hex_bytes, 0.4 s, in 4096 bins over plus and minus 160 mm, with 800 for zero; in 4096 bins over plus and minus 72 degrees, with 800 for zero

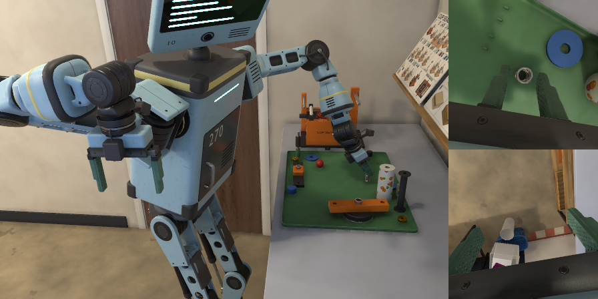R -214 393 694, 1 100 1, 99 -1 -17, 110. L 515 797 1413, 49 87 5, 9 0 -100, 36. Base. Camera 1627, -3 43 90, 100 7 0

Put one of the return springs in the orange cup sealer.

80080080080080080000080B7F887C800800800ACC800800800
